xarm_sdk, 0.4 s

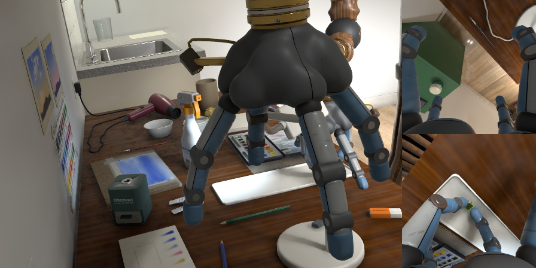R 367 135 26, 0 0 -100, 100 7 0, 15, tips 0 -18 179, 146 0 157, 0 17 179, -146 0 158. L 680 661 288, 0 0 -100, 0 -100 0, 195, tips 0 110 179, 110 0 179, 0 -110 179, -110 0 179. Base. Camera 848 1082 526, -17 -93 -34, -97 22 -12
right.set_servo_cartesian([367.2, 134.9, 26.4, -179.9, 0.1, 93.8])
right.set_gripper_position(64)
right.move_thumb(0.0, -17.5, 178.6)
right.move_index(146.0, 0.0, 157.4)
right.move_middle(0.0, 16.8, 179.2)
right.move_ring(-146.0, 0.1, 157.6)
left.set_servo_cartesian([680.1, 661.3, 288.4, 180.0, 0.1, 0.0])
left.set_gripper_position(850)
left.move_thumb(0.0, 109.7, 178.8)
left.move_index(109.8, 0.0, 178.8)
left.move_middle(0.0, -109.8, 178.8)
left.move_ring(-109.8, 0.0, 178.8)
base.move(0.0, 0.0, 0.0)

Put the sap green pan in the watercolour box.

right.set_servo_cartesian([367.1, 135.0, 26.5, -179.9, 0.1, 93.9])
right.set_gripper_position(0)
right.move_thumb(0.0, -12.2, 178.6)
right.move_index(145.5, 0.0, 157.8)
right.move_middle(0.0, 8.8, 177.3)
right.move_ring(-146.2, 0.1, 157.5)
left.set_servo_cartesian([680.2, 661.4, 288.3, 180.0, 0.1, 0.0])
base.move(0.0, -0.1, 0.0)
